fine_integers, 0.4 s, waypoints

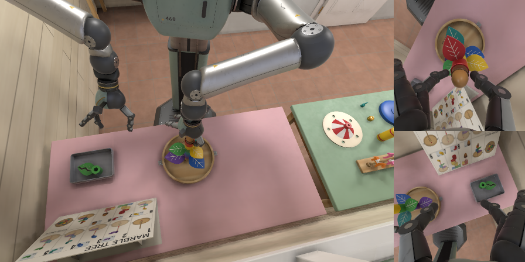R 504 -218 1111, 49 -2 -87, -1 -100 1, 84, tips 0 -52 145, 23 103 129, 0 50 146, -23 99 132. L 500 50 1051, 1 -1 -100, 63 77 -1, 41, tips 0 31 145, 23 -102 129, 0 -28 146, -23 -102 129. Base. Camera 798 49 1790, -41 3 -91, -7 100 7
50350,-21797,111100,30249,-72,7895,8406,0,-5195,14473,2303,10270,12896,0,4981,14632,-2303,9949,13193,49982,5039,105128,10516,29485,-153,4067,0,3054,14519,2303,-10235,12933,0,-2784,14620,-2303,-10216,12912,0,0,0

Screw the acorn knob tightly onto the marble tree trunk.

50349,-21778,111121,30250,-75,7897,8480,0,-5193,14479,2303,10277,12888,0,5016,14608,-2303,10286,12849,49946,5081,105153,2747,31218,-204,4046,0,3044,14528,2303,-10259,12908,0,-2726,14610,-2303,-10226,12901,2,-3,1
